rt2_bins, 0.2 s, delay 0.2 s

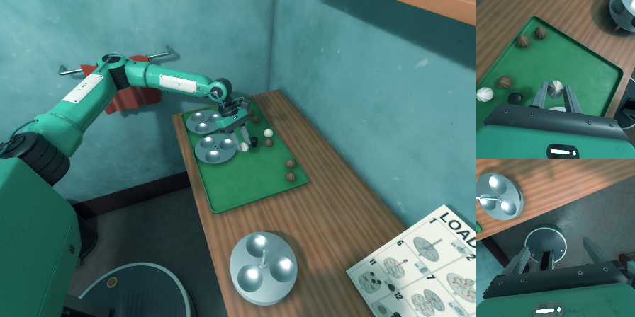R 451 -217 302, 0 0 -100, 0 -100 0, 110. L 607 407 105, 28 -44 -85, -84 -55 0, 33. Base. Camera 517 -195 706, 7 66 -74, 99 -16 -4

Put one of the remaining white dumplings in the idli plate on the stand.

0 128 128 128 128 128 128 0 123 91 131 128 128 128 183 128 128 128
